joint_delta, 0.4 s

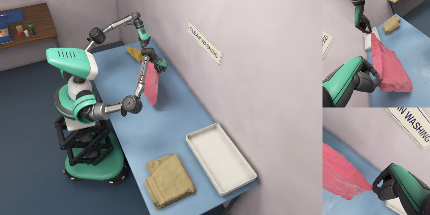R joints 124 34 -75 81 82 -98 43, 569 -136 1196, -10 -1 -100, 99 3 -10, 0, tips 13 43 122, 17 54 124, 7 45 63, -10 43 56, -22 42 51. L joints 127 34 -88 55 130 -93 -47, 572 158 1196, -1 0 -100, -18 98 0, 0, tips 16 -42 123, 17 -55 124, 6 -45 63, -10 -43 56, -22 -42 51. Torso joints 206. Base. Camera 43 -1249 2320, 28 57 -77, 91 -42 2

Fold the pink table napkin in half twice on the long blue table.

R511557513617529476563501t505527485i506471483r500500500l500500500 L528595492672517538570500t504470484i506530483m500501500r499500500l500500500 T499 B500500500
